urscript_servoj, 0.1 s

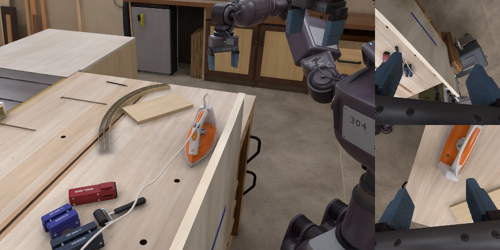R joints 67 134 -44 119 -48 85 -67, 411 -472 326, 2 11 -99, 98 -18 0, 77. L joints 158 46 -92 77 -39 106 -113, 500 -6 562, 0 0 -100, 0 100 0, 94. Torso joints 187. Camera 1069 523 754, -40 -77 -50, -89 46 1
servoj([1.1687, 2.3414, -0.7672, 2.0692, -0.8414, 1.4894, -1.1691]) # right
rq_move(46) # right
servoj([2.7544, 0.8091, -1.6013, 1.3408, -0.6738, 1.8507, -1.9656]) # left
rq_move(0) # left
set_torso([0.187])

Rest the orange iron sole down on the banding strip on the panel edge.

servoj([1.0436, 2.2402, -0.7456, 2.0468, -0.9239, 1.3394, -0.8505]) # right
servoj([2.7555, 0.8099, -1.6010, 1.3419, -0.6731, 1.8513, -1.9646]) # left
